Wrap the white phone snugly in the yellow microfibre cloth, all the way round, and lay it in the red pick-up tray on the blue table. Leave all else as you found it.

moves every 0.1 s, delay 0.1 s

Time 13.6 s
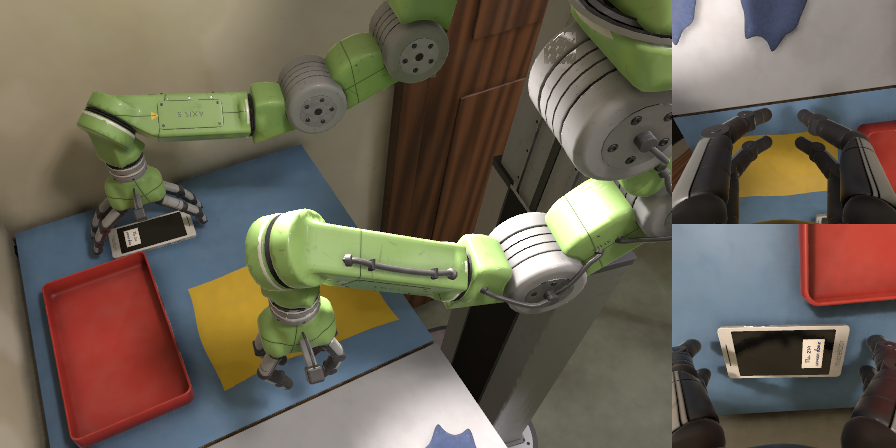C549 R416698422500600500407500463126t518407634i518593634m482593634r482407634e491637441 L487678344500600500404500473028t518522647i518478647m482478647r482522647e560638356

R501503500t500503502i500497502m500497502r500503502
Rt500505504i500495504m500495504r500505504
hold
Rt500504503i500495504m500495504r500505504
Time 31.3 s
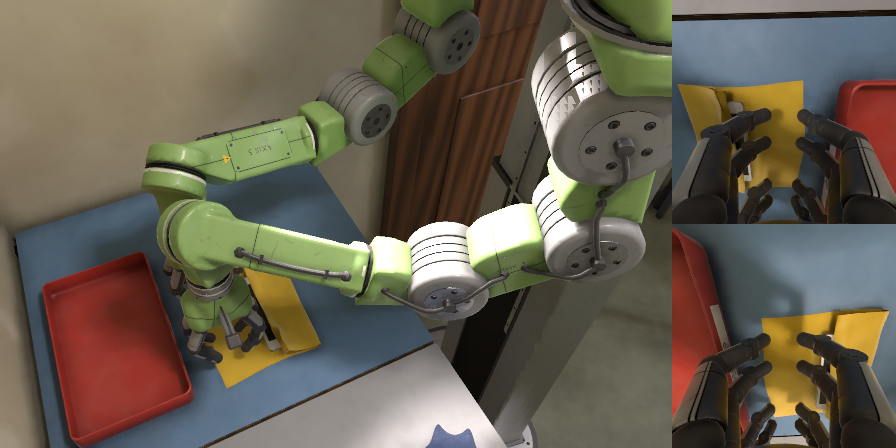C549 R448692388500600500592500539028t518478647i518522646m482523646r482478646e510637433 L459692362501600500408501461028t518522647i518478647m482478646r482522646e535643358

hold
R500505499 L501505500
R500510498 L501510499
R501513499 L502512499
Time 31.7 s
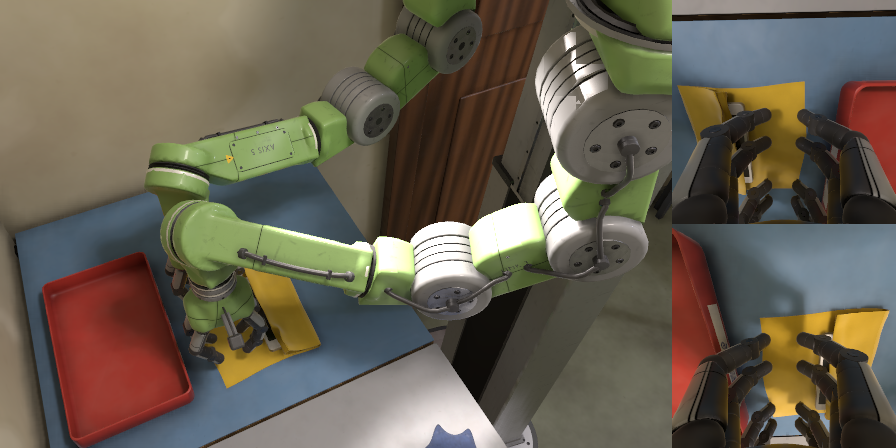C549 R448693388500600500592500539028t518478647i518522646m482523646r482478646e510637433 L460693361500600500408500461028t518522647i518478647m482478646r482522646e535643358

R502512499 L503511499
R503511499 L503511500500499501500
R502510499 L503510500
L502506500
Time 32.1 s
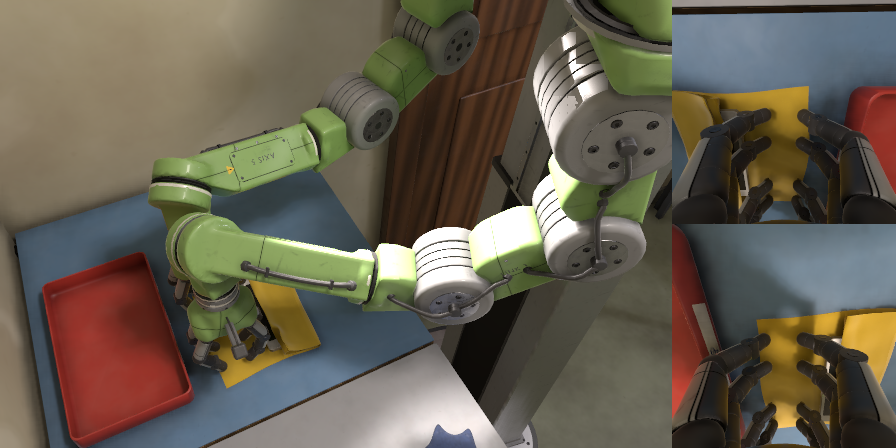C549 R449698387500600500592500539028t518478647i518522646m482523646r482478646e510639433 L460698361500600500408500460028t518522647i518478647m482478646r482522646e537646358

R501502500t500502500i500498500m500498500r500502500 Lt500497500i500503500m500502500r500498500
R502502501t500504500i500496500m500496500r500504500 L502502500t500495500i500505500m500504500r500495500
R503502501i500496500 L503502500t500495500m500504500
R503502501t500504500i500496500m500496500r500504500 L503502501t500495500i500505500m500504500r500495500
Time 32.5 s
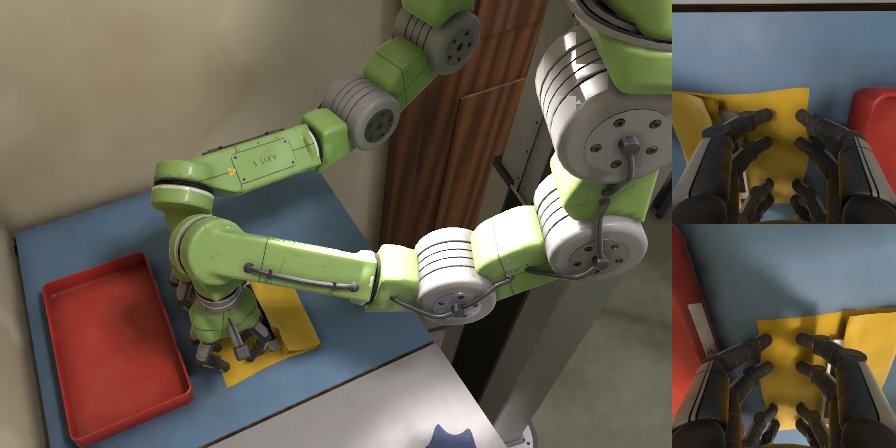C549 R449699387500600500592500539023t518481646i518520646m482521646r482480646e510640433 L460699361499600500408499460022t518519647i518481646m482480646r482520646e537646358

R504502502t500504500i500496500m500496500r500504500 L504502501t500495500i500505500m500504500r500495500
R504502502t500504500i500496500m500496500r500504500 L504502501t500495500m500504500r500495500
R504502502t500504500i500496500m500496500r500504500 L504502502t500495500i500504500m500504500r500495500
R504502502t500504500i500496500m500496500r500504500 L504502502t500495500i500504500m500504500r500495500
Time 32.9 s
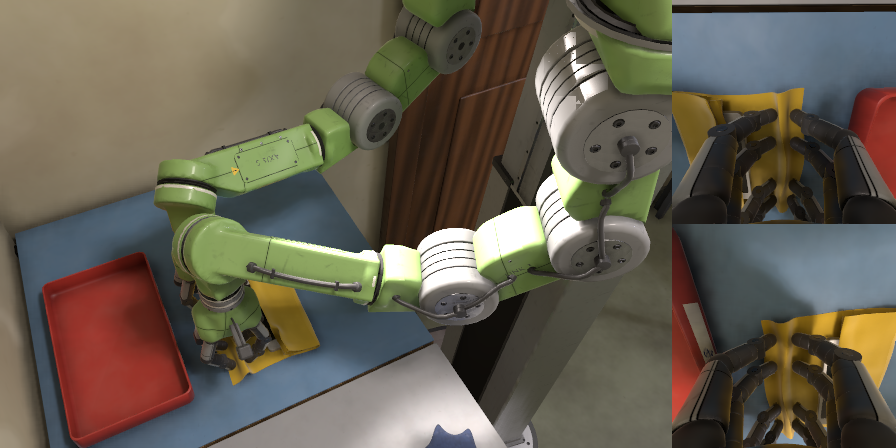C549 R450699387500600500592500539014t518485646i518516646m482516646r482485646e511640434 L461699361499600500408499460012t518513646i518485646m482484646r482514646e538646358

R504502502t500504501i500496501m500496501r500504501 L504502501t500496500i500504500m500504500r500495500
R504502502t500504501i500496501m500496501r500504501 L504502501t500496500i500504500m500504500r500495500
R504502502t500504500i500496500m500496500r500504500 L504502502t500496500i500504500m500504500r500495500
Rt500505500i500495500m500495500r500505500 Lt500495500i500505500m500505500r500495500
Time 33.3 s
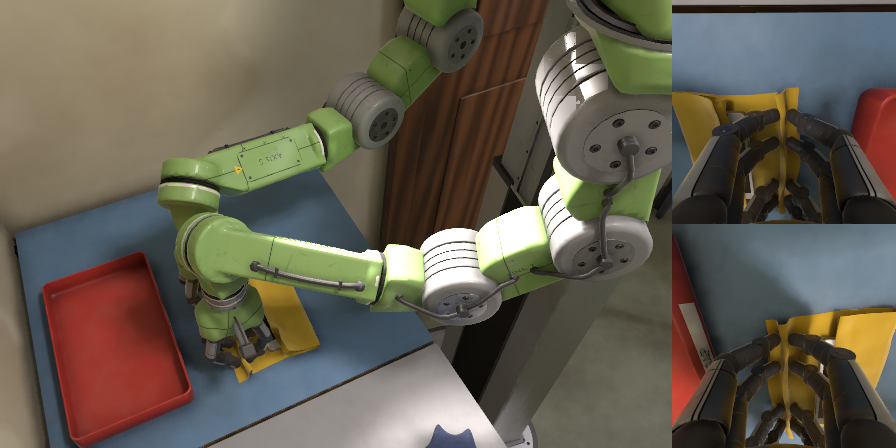C549 R451699388499600500592501539004t518491647i518511647m482512647r482490647e512640434 L462698362499600500408499460004t519509647i518489647m482489646r482508647e539647358

Rt500506500i500494500m500495500r500505500 L503503501t500500499i500505500r500495500
Rm500495500r500505500 Lt500500499i500506500m500505500r500495500
Rt500500499i500494500m500494500r500505500 Li500501499m500506499r500494499
Rt500500499i500498499m500493499r500506499 Lm500506499r500498499
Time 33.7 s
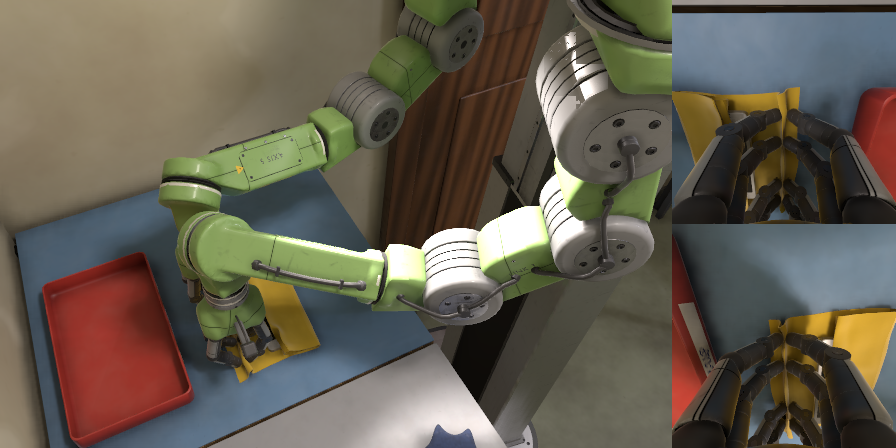C549 R451698388499600500592501539000t518492648i518509648m482509648r482492648e512640434 L463698362499600500408499460004t519511647i518491647m482491647r482506648e539647358

Rm500492499r500507499 Lt500498499i500503499m500503499r500497499
Rt500509497i500490495m500489495r500511495 Lt500489495i500517493m500516492r500483492
Rt500519491i500475487m500475486r500525486 Lt500480490i500530484m500529483r500470482
Rt500527484i500464476m500464474r500537474 Lt500473484i500537475m500538474r500461472
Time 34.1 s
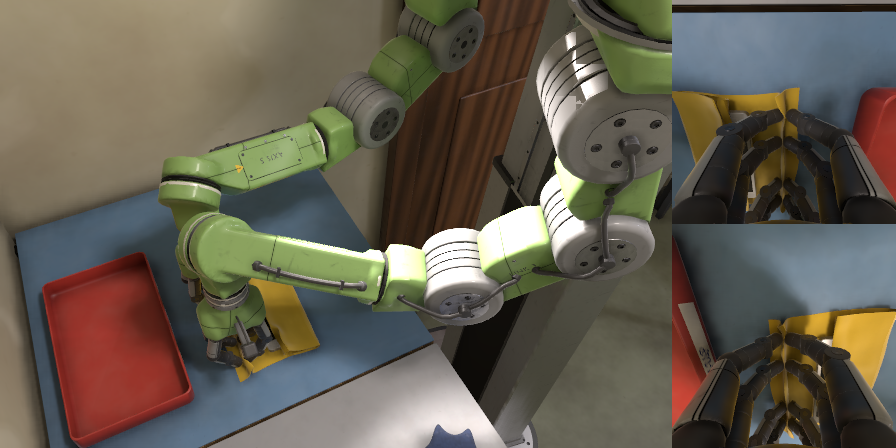C549 R451698388500600500592501539000t518493647i518508647m482508648r482493648e512640434 L463698362499600500408499460000t519509646i518493646m482491647r482506647e539647358

Rt500529482i500461473m500461472r500539472
Lr500462473
hold
hold
Rm500462473
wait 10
R505494502 L505493502
R509484504 L509485504
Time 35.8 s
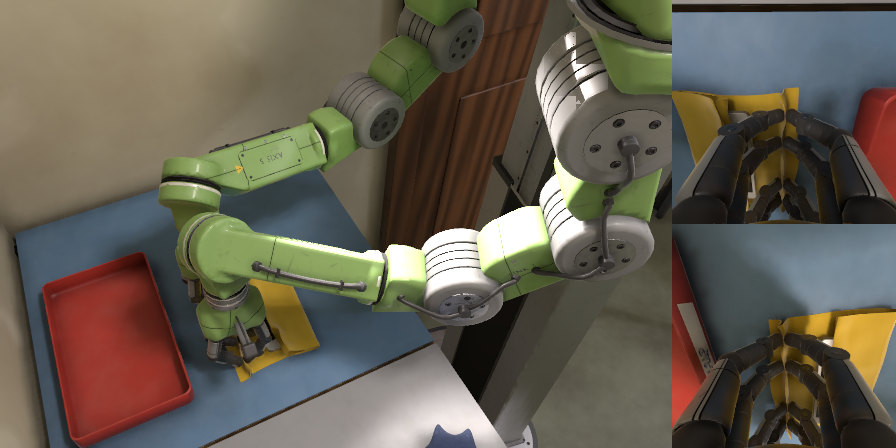C549 R451698388500600500592500539000t518493647i518508647m482508647r482493647e512640434 L463698362499600500408499460000t519508646i518494646m482492647r482506647e539647358

R517477508 L516478507t500475485
R526479512 L524479511
R532489515 L530489513
R532500515 L530500513
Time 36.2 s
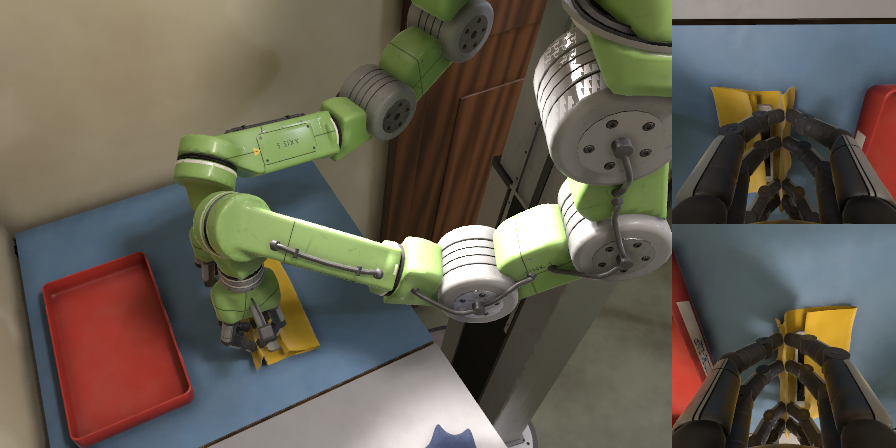C549 R461690392499600500592501539000t518493647i518508647m482508647r482493647e521639440 L472691366499600500408499460000t519508646i518494646m482492647r482506647e547645358

R524510511 L522509510
R513513506t500527483i500462475m500462474r500538474 L512512506i500535477m500537475r500463474
R505510502t500518488i500473483m500473482r500527482 L505510502t500484490i500524485m500527483r500473483
Rt500500496i500495495m500495494r500504494 Lt500500497i500503496m500505495r500497495
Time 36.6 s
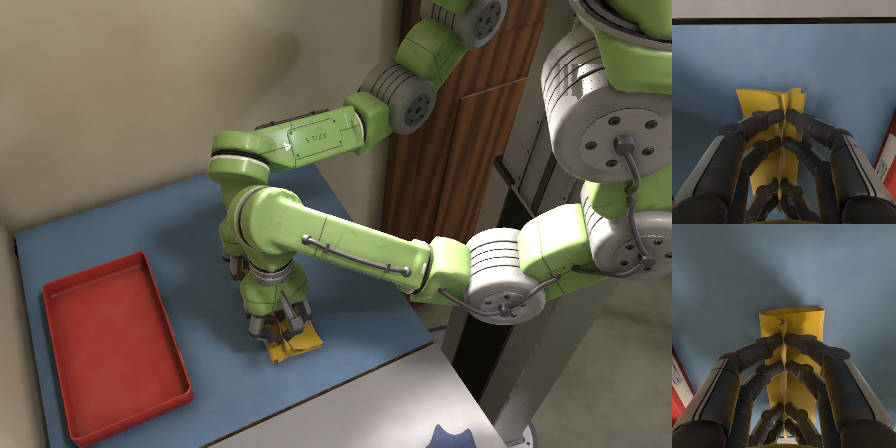C549 R467694395500600500592500539000t518493647i518508647m482508647r482493647e526641444 L478694369499600500408499460000t519508646i518494646m482492647r482506647e552647358

Rt500487499i500512499m500512499r500487499 Lt500512500i500486500m500488499r500514499
Rt500485500i500516500m500515500r500484500 Lt500514501i500483501m500486500r500517500
R502499501t500485502i500518502m500517502r500482502 Lt500514502i500482502m500483501r500519501
Rt500494501i500509501m500508501r500492501 Lt500506501i500492501m500492501r500509501
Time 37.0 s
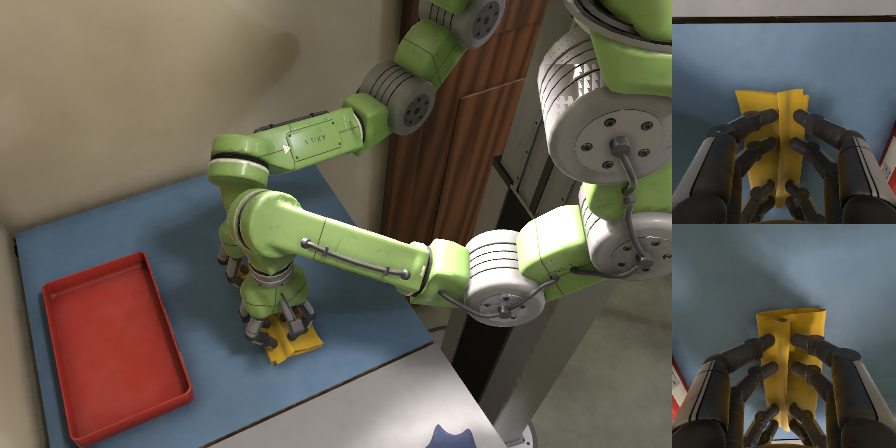C549 R468694395500600500592500539026t518478646i518520646m482520646r482480646e526641444 L478695368500600500408500460026t519522646i518480646m482480646r482520646e553647358

Ri500502500m500502500 Lt500501501i500498501m500498501r500502501
Rt500501500i500499500r500501500 Lt500499500
Rt500501500m500499500 Lr500498500
Rr500501500 Lm500501500
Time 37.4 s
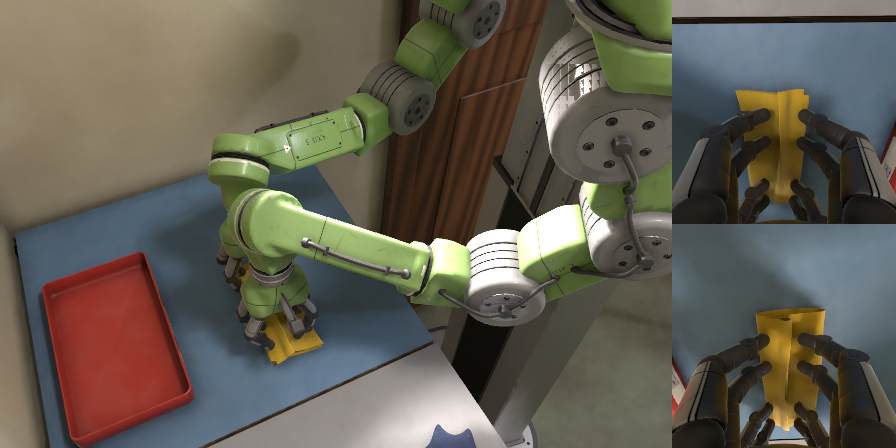C549 R467695395500600500592500539029t518477647i518522646m482523646r482477646e526641444 L478695368500600500408500460029t519522647i518478647m482477647r482523647e553647358

hold
hold
R501490500 L501488500
R501481500500502500500t500498500i500502500m500502500r500498500 L502477498
R503481499500509500500 L508475491
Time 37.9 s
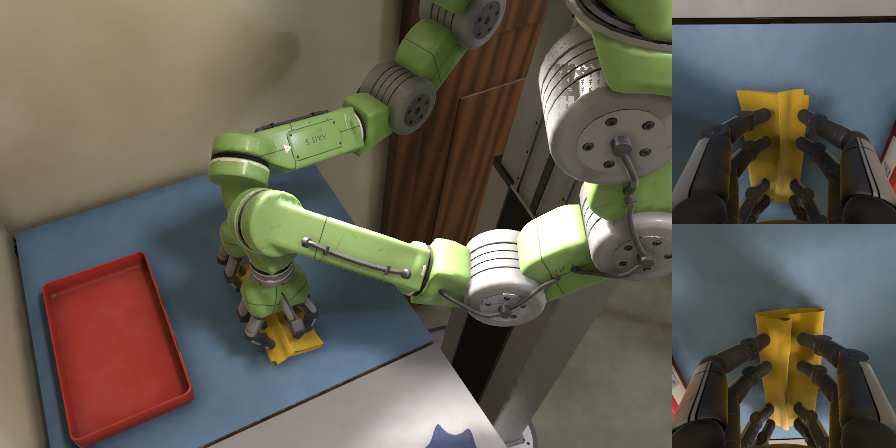C549 R468693395500600500592500539029t518478647i518522646m482522647r482478646e526641444 L478693368500600500408500460029t519522646i518478647m482478647r482522646e553647358

R506487497500518500500 L515481483
R508493496500525500500e501498500 L520486476e509496498
R507496496500528500500 L522489473
R507498495500530500500 L523491472
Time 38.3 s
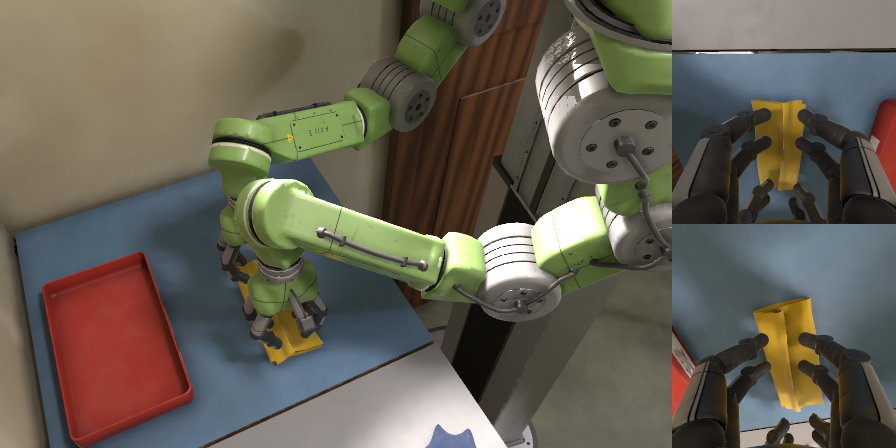C549 R469687394499600500598501518032t518476647i518524646m482524647r482476646e526639444 L483684362499600500408499460029t519522646i518478647m482478647r482522646e557643357

R507497494500530500500 L522491471
R507499494500530500500 L521492473
R506499494500530500500 L519493476
R506500493500530500500 L516494480
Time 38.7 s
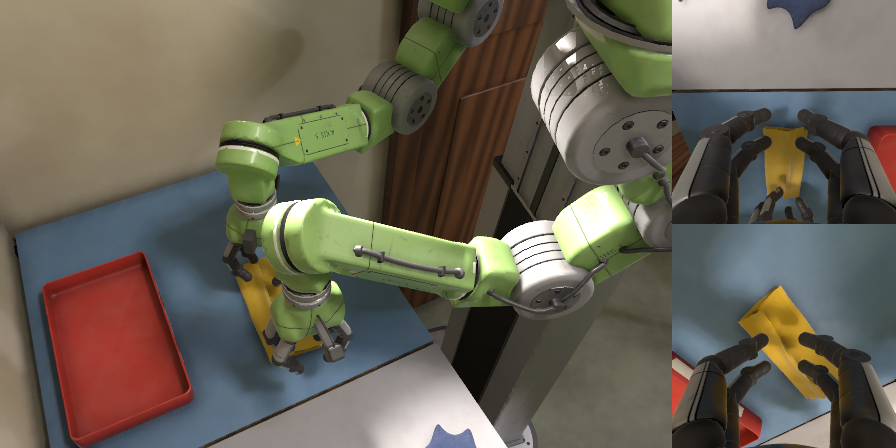C549 R472687391499600500595501470033t518476647i518524646m482524647r482476646e526641443 L492680349499600501408499460029t519522646i518478647m482478647r482522646e566641357

R507501492500529500500 L514495484
R506501491499529500500e499505498 L512496486e509487504
R506501491499530500500 L511496487
R505502491500530500500 L510496488
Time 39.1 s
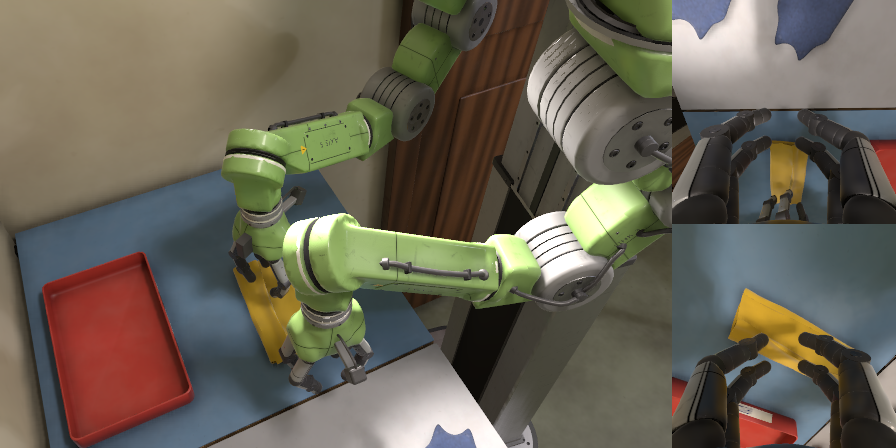C549 R474687387499600500574500433033t518476647i518524646m482524647r482476646e526643442 L497678342499600500408500460029t519522646i518478647m482478647r482522646e570636359

R505503491500529500500 L510497489
R505501492500524500500 L508497491
R504501494500518500500 L506498494
R502501497500510500500 L503499497
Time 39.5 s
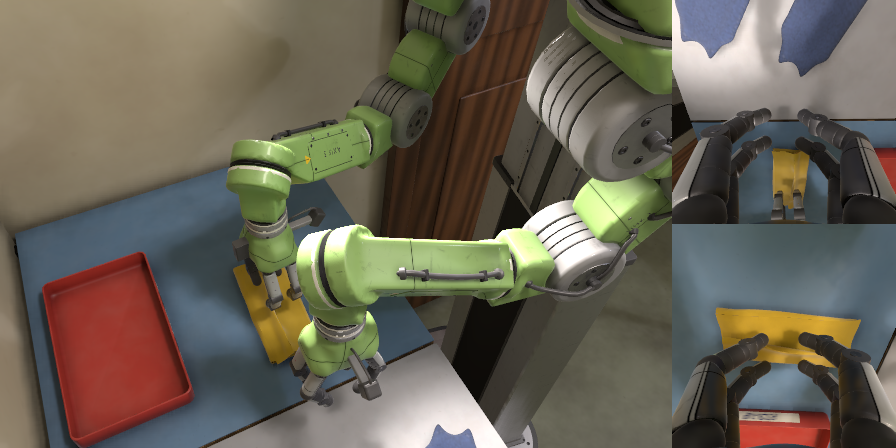C549 R476688384499600501547501412033t518476647i518524646m482524647r482476646e525645440 L500677338499600500408500460029t519522646i518478647m482478647r482522646e572636360

hold
R501499501
L501499501
R501500501
R500505501499499500500
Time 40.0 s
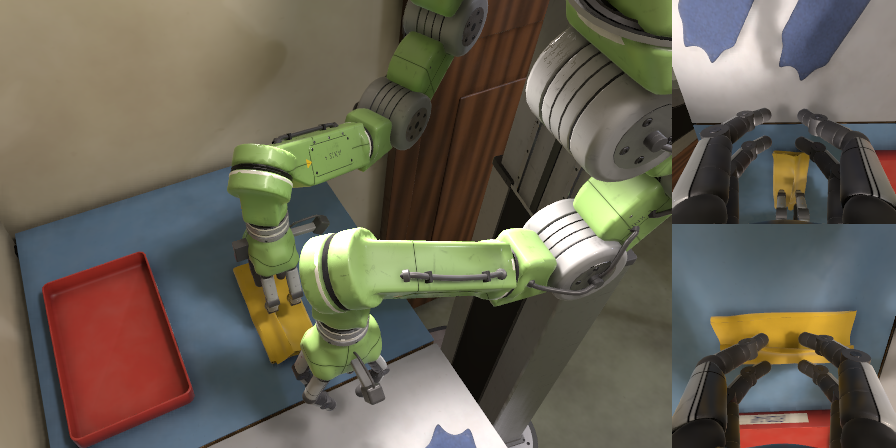C549 R476688383499600501539501408033t518476647i518524646m482524647r482476646e524645439 L501677337500600500408500460029t519522646i518478647m482478647r482522646e572635360

R500510500
R500513500499500500500
R500513500499500501500
R499513501499500501500
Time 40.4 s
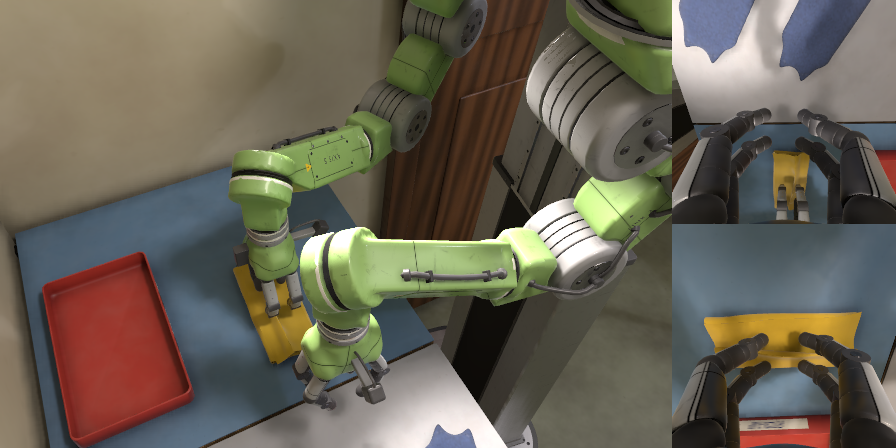C549 R476692383500600500539500408033t518476647i518524646m482524647r482476646e525647440 L501677337500600500408500460029t519522646i518478647m482478647r482522646e572635360

R500511501499500501500
R500507501
hold
hold
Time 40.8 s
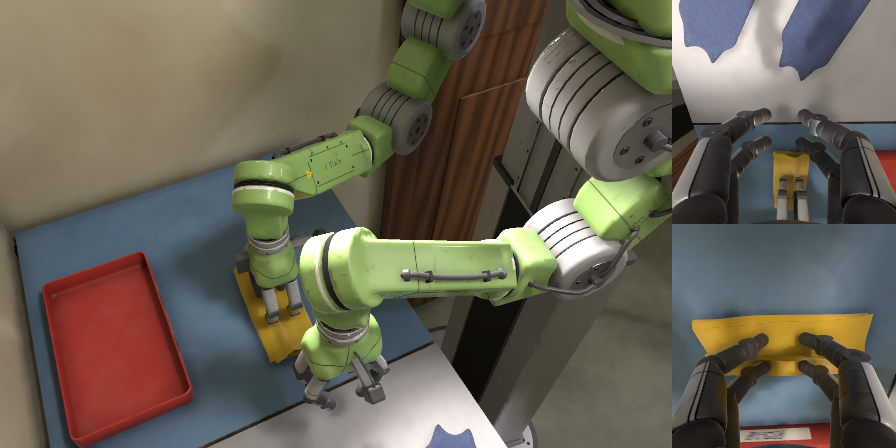C549 R475696383498600499539499408032t518476647i518524646m482524646r482476646e525649441 L501677337500600500408500460029t519522646i518478647m482478647r482522646e572635360

Rt500502500i500498500m500497500r500502500
Rt500505500i500496500m500495500r500504500
hold
Rt500505500i500496500m500495500
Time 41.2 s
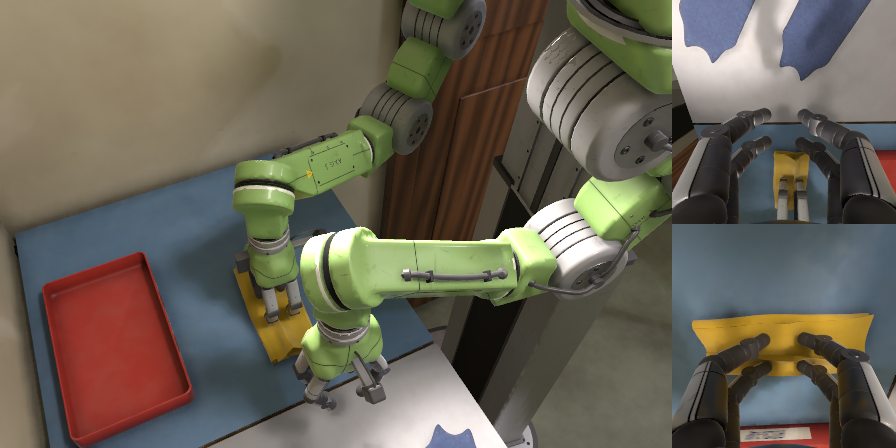C549 R475696383498600499539500408028t518479646i518522646m482522646r482478646e525649441 L501677337500600500408500460029t519522646i518478647m482478647r482522646e572635360

Rt500504500i500496500m500495500r500504500
Rt500504500i500496500m500495500
Rt500504500i500496500m500495500
Rt500504500i500496500m500495500r500503501
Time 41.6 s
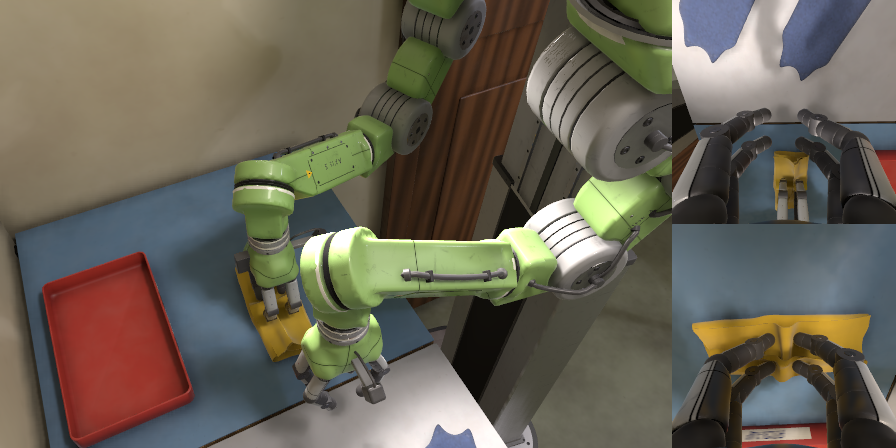C549 R475696383498600499539499408018t518484646i518517646m482516646r482482646e525649441 L501677337500600500408500460029t519522646i518478647m482478647r482522646e572635360

Rt500504500i500496500m500495500r500503501
Rt500504500i500496500m500495500r500504500
Rt500504500i500496500m500495500r500504500
Rt500504500i500496500m500495500r500504500
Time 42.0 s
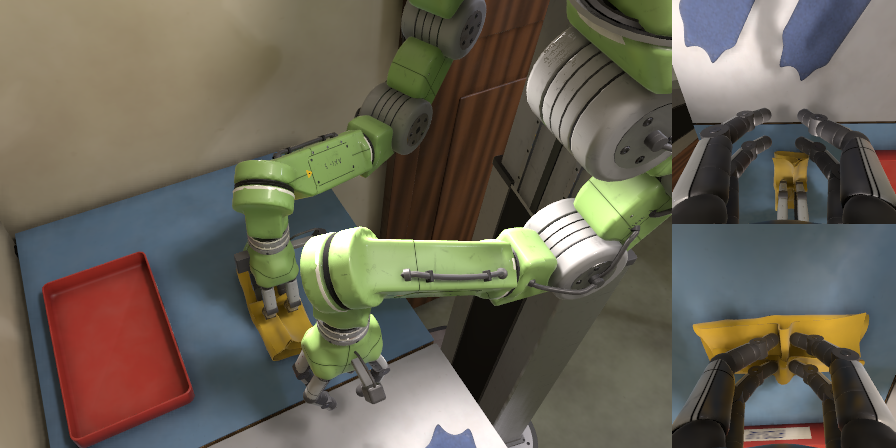C549 R475696383498600499539499408009t518488646i518513646m482512647r482486646e525649441 L501677337500600500408500460029t519522646i518478647m482478647r482522646e572635360

Rt500504500i500496500m500495500r500504500
Rt500505500i500496500m500494499r500504500
Rt500505500i500495500m500494499r500505500
Rt500505500i500495500m500493499
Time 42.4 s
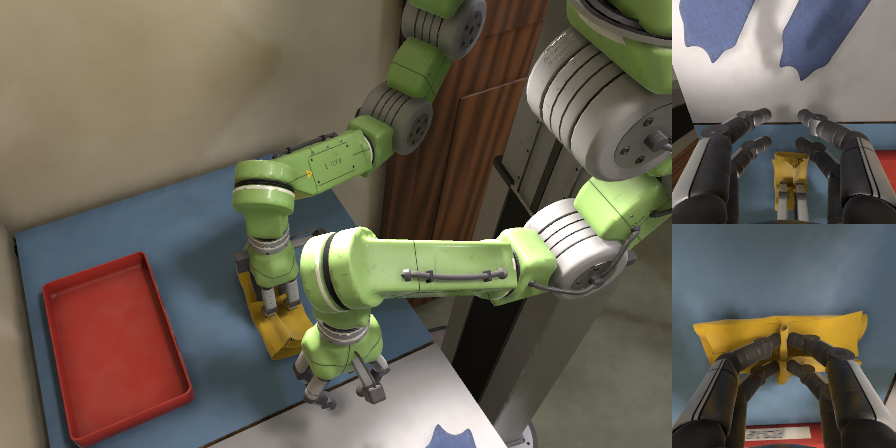C549 R475696383498600499539499408002t518493647i518510647m482508647r482488647e525649441 L501677337500600500408500460029t519522646i518478647m482478647r482522646e572635360

Rt500505500i500494500r500506500
Ri500493499m500493499r500500499
Rt500503498i500495498m500496498r500504498
Rt500514493i500481491m500481491r500519492
R501503501t500524487i500468481m500469481r500532483
Rt500530481i500460472m500462472r500539474
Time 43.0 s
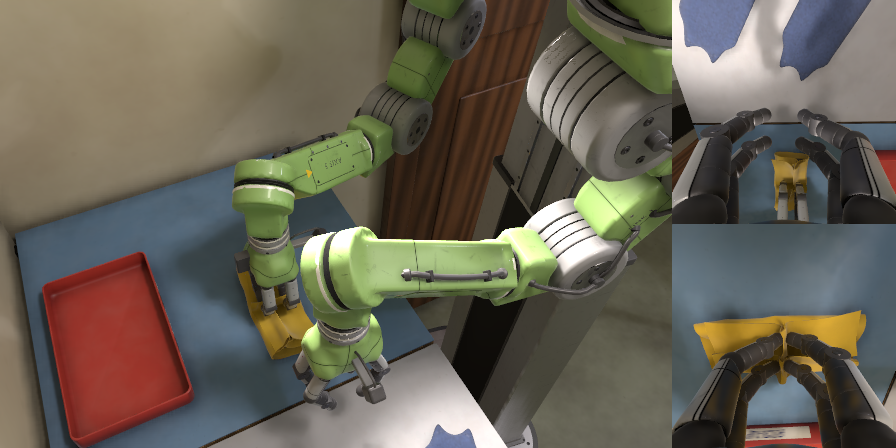C549 R475696383498600499539499408000t518493648i518509648m482506647r482490647e525649441 L501677337500600500408500460029t519522646i518478647m482478647r482522646e572635360

Ri500460473
Rr500538475
R501501501t500529482
R501493501m500462473
R501483501
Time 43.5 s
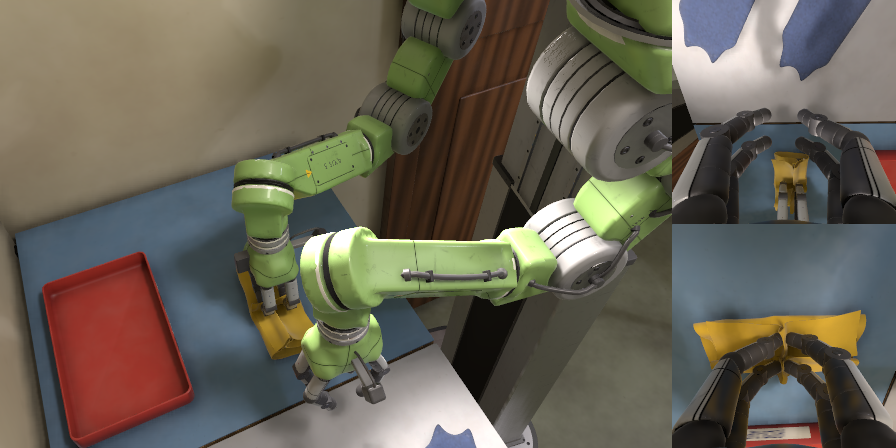C549 R475696383499600499539499408000t518494647i518509647m482505647r482490646e525649441 L501677337500600500408500460029t519522646i518478647m482478647r482522646e572635360

R500475501
R499472500
R494469498
R489467497
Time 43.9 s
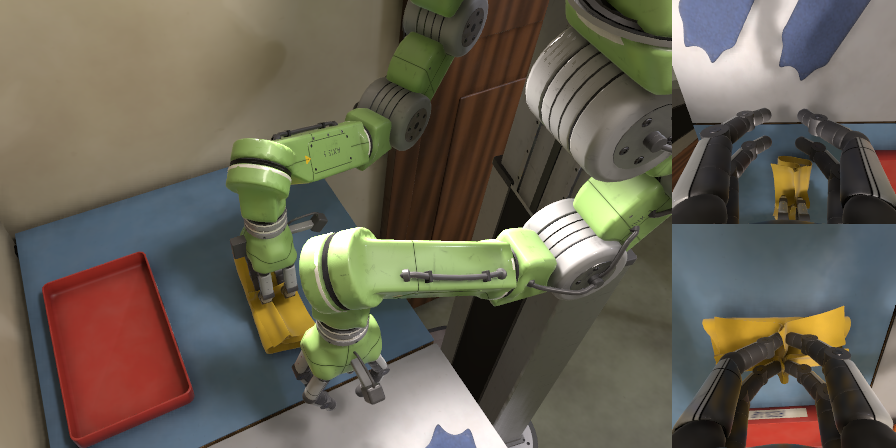C549 R474684382498600498540499408000t518494647i518509647m482505647r482490647e524644439 L501677337500600500408500460029t519522646i518478647m482478647r482522646e572635360

R487471497
R488477497
R493486498
hold
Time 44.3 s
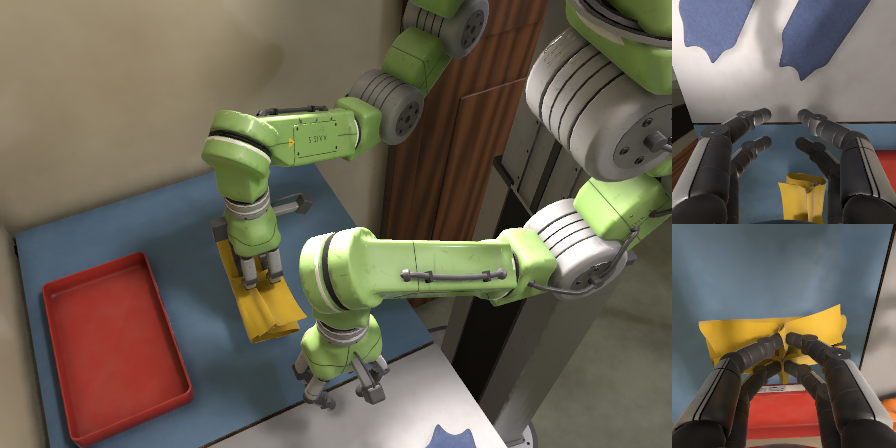C549 R469675381499600499539499408000t518494647i518509647m482505647r482490647e520638435 L501677337500600500408500460029t519522646i518478647m482478647r482522646e572635360

hold
hold
hold
hold
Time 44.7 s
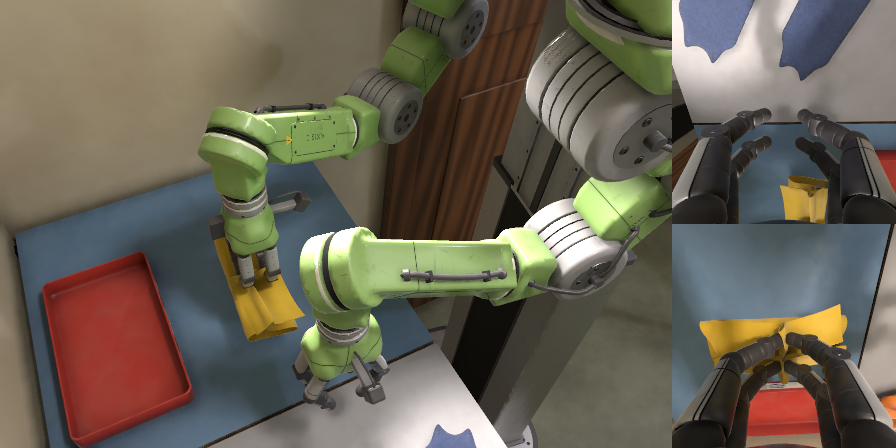C549 R469675381499600499539499408000t518494647i518509647m482505647r482490647e520638435 L501677337500600500408500460029t519522646i518478647m482478647r482522646e572635360

R489495497
R477491494
R465487490500499500500
R458486488
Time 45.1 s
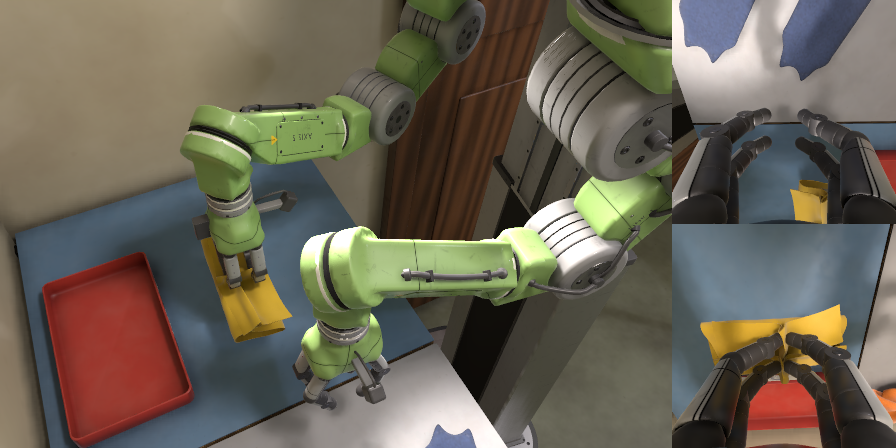C549 R461672379499600499540499408000t518494647i518509647m482505647r482490647e513635430 L501677337499600500408500460029t519522646i518478647m482478647r482522646e572635360

R452489487
R451494487500499500500
R451497487
R452499486
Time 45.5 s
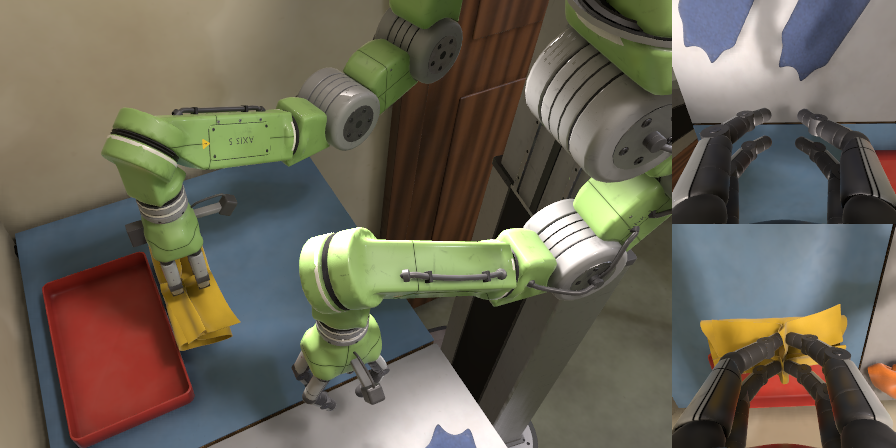C549 R443669374500600500541500409000t518494647i518509647m482505647r482490647e501630423 L501677337500600500408500460029t519522646i518478647m482478647r482522646e572635360

R451500487
R452502487500499501500
R457508488
R465516490
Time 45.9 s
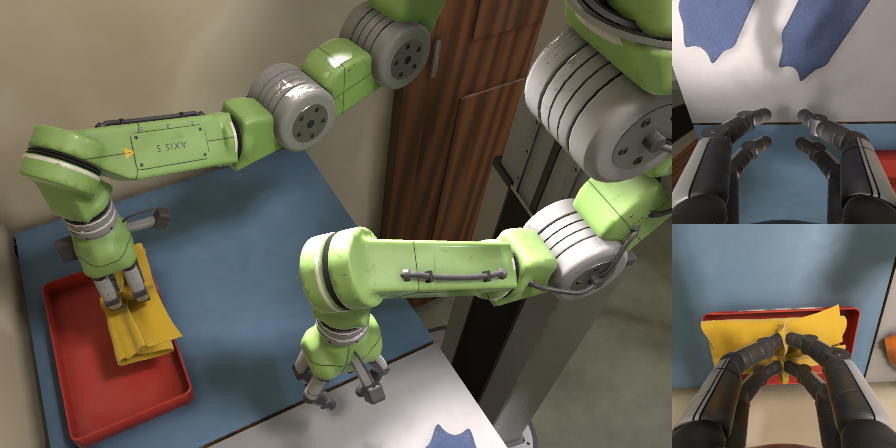C549 R421671368501600501542500409000t518494647i518509647m482505647r482490647e482620413 L501677337499600500408499460029t519522646i518478647m482478647r482522646e572635360

R479526495
R492532498
R500532500
R502526501
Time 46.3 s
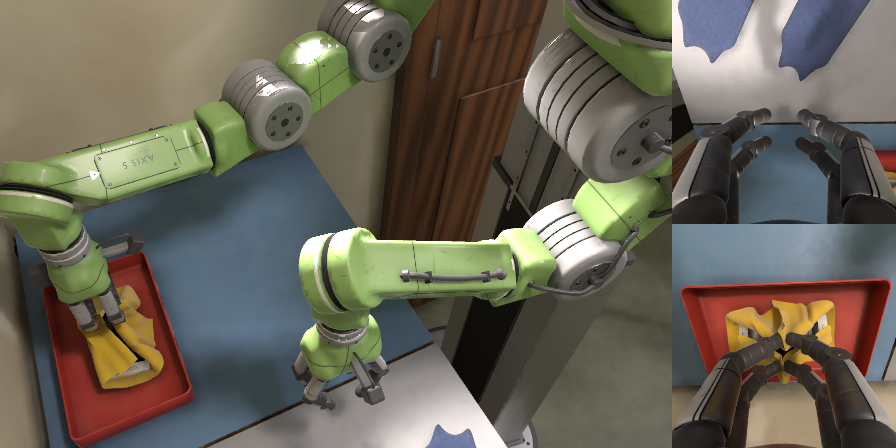C549 R414682367501600501542500409000t518494647i518509647m482505647r482490646e477619411 L501677336500600500408500460029t519522646i518478647m482478647r482522646e572635360

R502521501
R501520500
R501519500
R501516501i500461474m500463473r500537476
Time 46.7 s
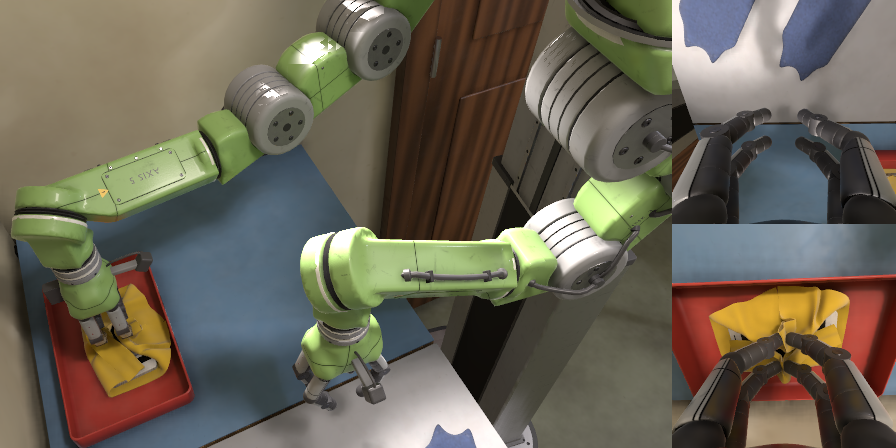C549 R415692367500600500542500409000t518494647i518509647m482505647r482490646e477621411 L501677337500600500408500460029t519522646i518478647m482478647r482522646e572635360

R501509501t500518488i500472483m500474483r500527484
R501503501t500498497i500496495m500499496r500504496
Rt500483499i500514499m500517500r500487500
Rt500481500i500518500m500521500r500483500
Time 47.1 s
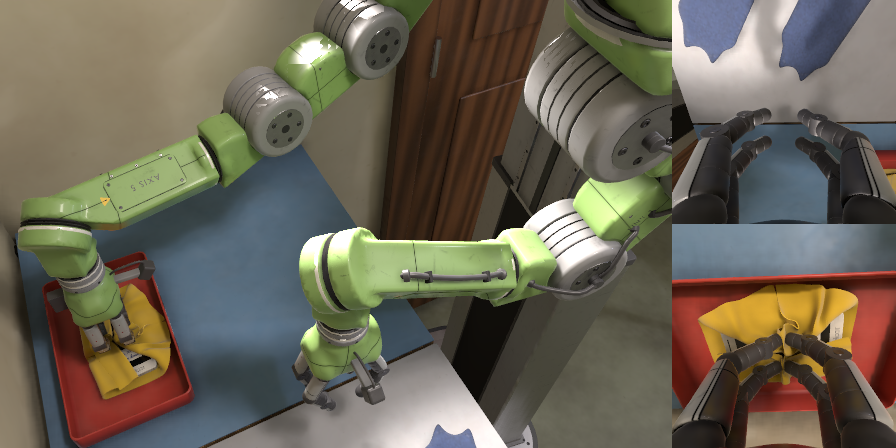C549 R415694366500600500542500409000t518492646i518508646m482507646r482490645e477622411 L501677337500600500408500460029t519522646i518478647m482478647r482522646e572635360

Rt500482501i500519502m500522501r500481502
Rt500493500i500509501m500510500r500491501
Rt500499500i500502500m500502500r500498500
Ri500498500r500502500
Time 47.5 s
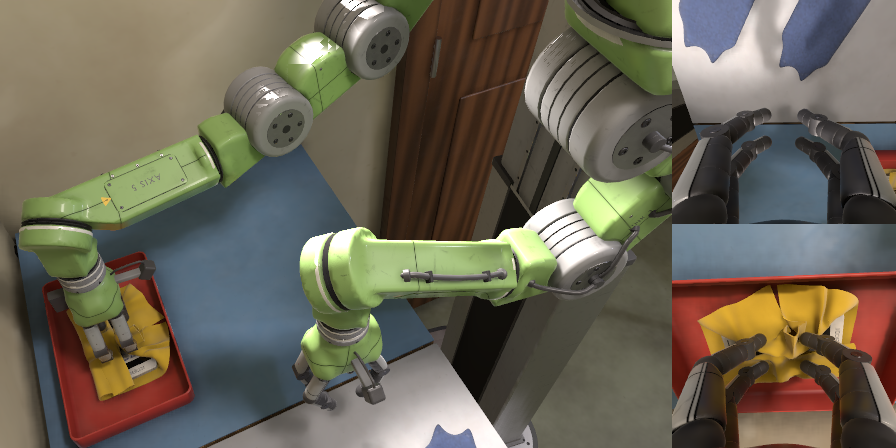C549 R415694367500600500542500409036t518474646i518526646m482526646r482474647e477622411 L501677337500600500408500460029t519522646i518478647m482478647r482522646e572635360

Rt500506499i500490498m500490498r500510498
Rt500511497i500483495m500483495r500517495
Rt500512496i500483494m500483494r500517494
Rt500507499i500491498m500491498r500509498
Rt500491503i500513504m500513504r500487504
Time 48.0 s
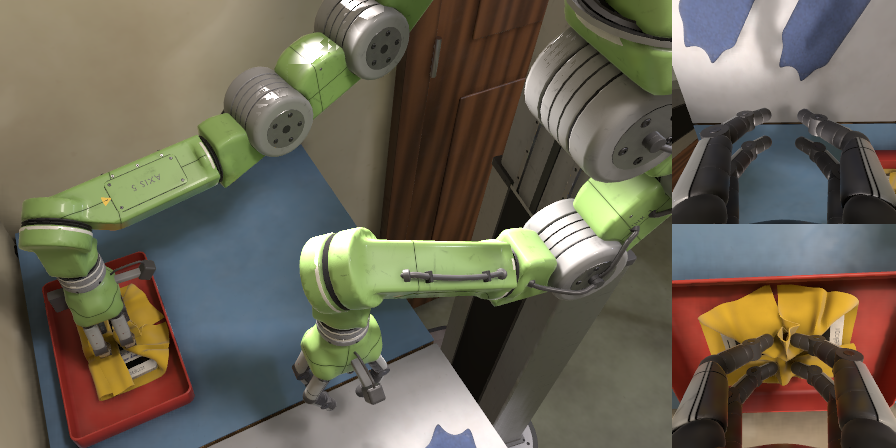C549 R415694367500600500542500409009t518485643i518510642m482511642r482489642e477622411 L501677337500600500408500460029t519522646i518478647m482478647r482522646e572635360

hold
R501499502t500491502
hold
hold
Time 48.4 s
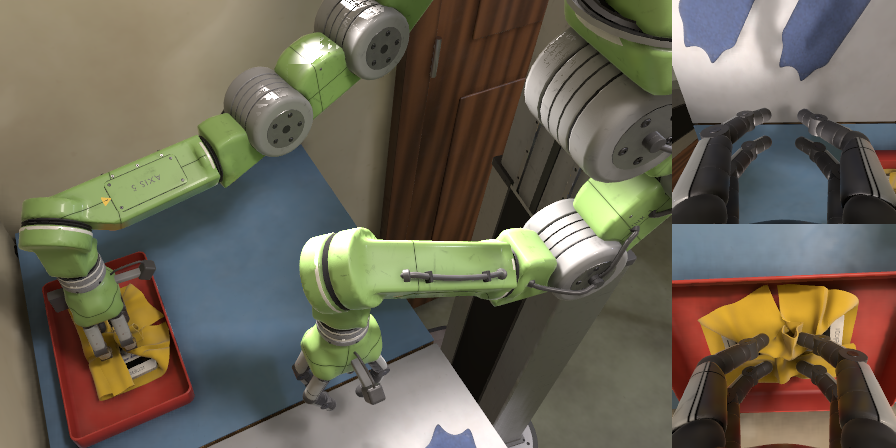C549 R415694367500600500542500409031t518476647i518522646m482523646r482477646e477622411 L501677337500600500408500460029t519522646i518478647m482478647r482522646e572635360

hold
R501494501i500501500
R501488501t500497500i500504500m500503500r500497500
R501483501t500491500i500509500m500508500r500492500
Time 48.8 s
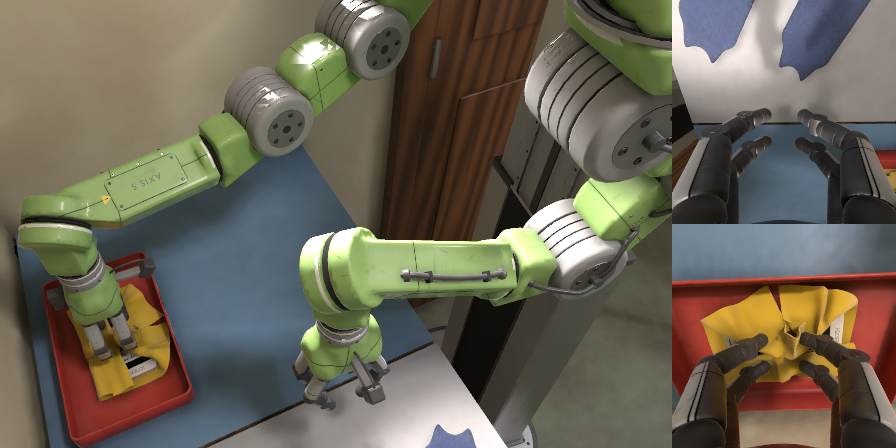C549 R414692367500600500542500409034t518475646i518525647m482525646r482474647e478622411 L501677337500600500408500460029t519522646i518478647m482478647r482522646e572635360

R502480501t500487500i500513500m500513500r500487500
R503472502
R505465503
R513462507
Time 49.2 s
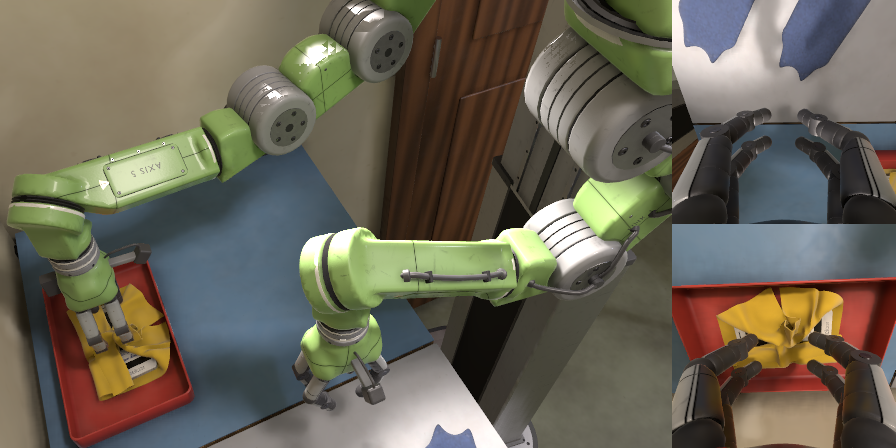C549 R415682367499600500542500409059t518462646i518537647m482537647r482463647e479622412 L501677337500600500408500460029t519522646i518478647m482478647r482522646e572635360

R522463512m500501500r500499500
R530467515
R532472516
R527480513
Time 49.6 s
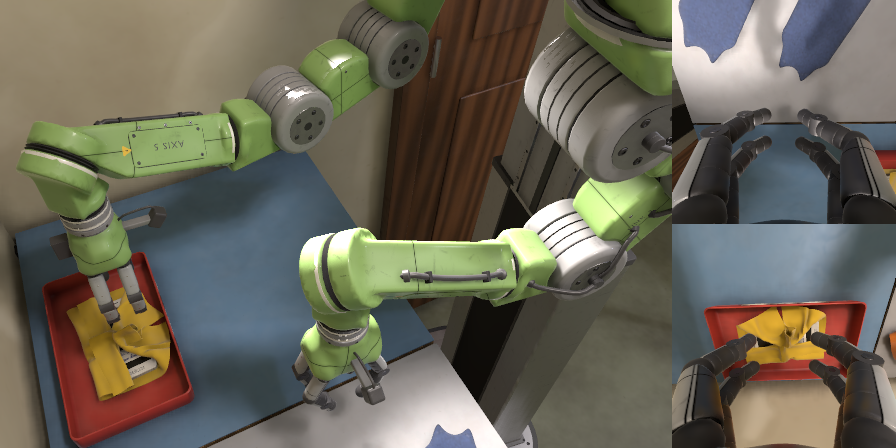C549 R426668372499600499542500409060t518462646i518538647m482538646r482462647e487625417 L501677337500600500408500460029t519522646i518478647m482478647r482522646e572635360

R518487509
R509494505
R503498502
hold
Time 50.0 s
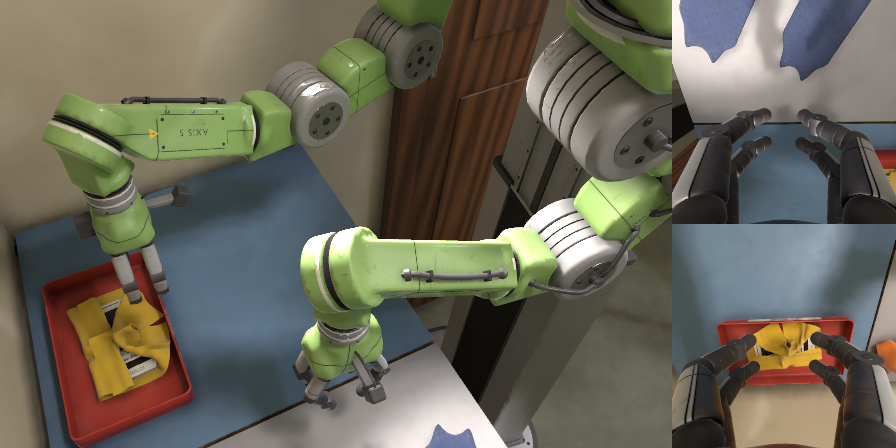C549 R431665374499600500542500409060t518462646i518538647m482538646r482462647e490625418 L501677337500600500408500460029t519522646i518478647m482478647r482522646e572635360

hold
R500508505t500503500i500497500m500497500r500503500
R499517508t500508500i500492500m500492500r500508500
R498525511t500512500i500488500m500488500r500512500
